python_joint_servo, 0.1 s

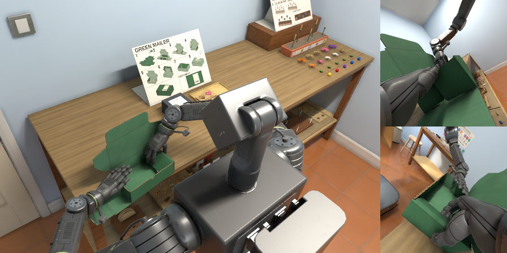R joints 73 36 -91 82 111 -56 -62, 510 -78 845, 0 0 -100, -12 99 0, 41, tips 13 13 105, 18 66 105, 4 69 105, -11 64 102, -23 67 92. L joints 28 46 -52 88 136 -40 -88, 480 107 810, 12 -62 -78, -32 72 -62, 23, tips 39 -89 62, 22 -121 81, 4 -129 85, -15 -122 81, -34 -101 73. Torso joints 708. Base. Camera -186 364 1770, 56 -48 -67, -62 -79 5
right.servo_j([1.280, 0.621, -1.593, 1.436, 1.938, -0.975, -1.086])
right.gripper.move(0.041)
right.move_thumb(0.013, 0.013, 0.105)
right.move_index(0.018, 0.066, 0.105)
right.move_middle(0.004, 0.069, 0.105)
right.move_ring(-0.011, 0.064, 0.102)
right.move_little(-0.023, 0.067, 0.092)
left.servo_j([0.484, 0.808, -0.904, 1.527, 2.372, -0.695, -1.538])
left.gripper.move(0.023)
left.move_thumb(0.039, -0.089, 0.062)
left.move_index(0.022, -0.121, 0.081)
left.move_middle(0.004, -0.129, 0.085)
left.move_ring(-0.015, -0.122, 0.081)
left.move_little(-0.034, -0.101, 0.073)
torso.move(0.708)
base.move(0.000, 0.000, 0.000)

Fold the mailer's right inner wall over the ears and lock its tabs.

right.servo_j([1.258, 0.617, -1.592, 1.410, 1.937, -0.971, -1.115])
right.gripper.move(0.039)
right.move_thumb(0.013, 0.017, 0.105)
right.move_index(0.018, 0.068, 0.105)
right.move_middle(0.004, 0.070, 0.105)
right.move_ring(-0.011, 0.063, 0.102)
right.move_little(-0.023, 0.063, 0.092)
left.servo_j([0.474, 0.790, -0.908, 1.499, 2.372, -0.700, -1.552])
left.gripper.move(0.027)
left.move_thumb(0.045, -0.086, 0.064)
left.move_ring(-0.016, -0.124, 0.077)
left.move_little(-0.036, -0.095, 0.079)
torso.move(0.706)
